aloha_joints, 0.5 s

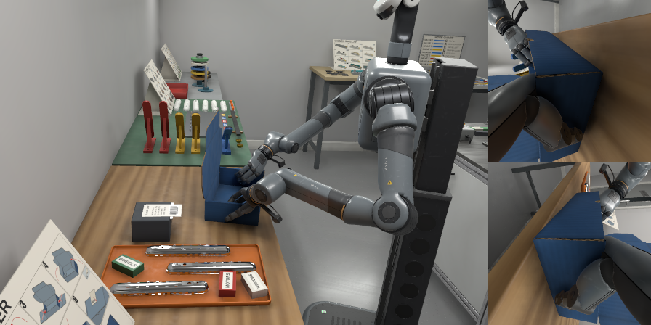R joints 25 53 -63 109 47 -11 -57, 530 -55 27, 71 22 -67, -21 97 10, 7, tips 17 21 124, 23 43 115, 6 44 113, -13 45 110. L joints -14 38 -21 121 43 -39 -80, 491 200 23, 71 9 -70, -8 100 6, 5, tips 16 -24 124, 24 -46 116, 6 -45 113, -13 -44 109. Torso joints 703. Base. Camera 173 1364 693, 22 -90 -37, -97 -26 5
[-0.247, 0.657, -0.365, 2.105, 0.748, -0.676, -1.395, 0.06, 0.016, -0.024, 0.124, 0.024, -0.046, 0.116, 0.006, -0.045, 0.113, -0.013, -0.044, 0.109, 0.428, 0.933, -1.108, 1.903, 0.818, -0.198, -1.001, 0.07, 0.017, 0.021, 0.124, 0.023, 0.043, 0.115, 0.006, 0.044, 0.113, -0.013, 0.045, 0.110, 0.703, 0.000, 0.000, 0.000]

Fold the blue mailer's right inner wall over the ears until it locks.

[-0.312, 0.668, -0.333, 2.125, 0.737, -0.644, -1.387, 0.00, 0.018, -0.034, 0.122, 0.024, -0.042, 0.114, 0.006, -0.043, 0.111, -0.013, -0.043, 0.108, 0.481, 0.910, -1.168, 1.878, 0.845, -0.162, -1.031, 0.00, 0.018, 0.033, 0.123, 0.023, 0.040, 0.113, 0.006, 0.042, 0.111, -0.013, 0.042, 0.108, 0.702, 0.000, 0.000, 0.000]
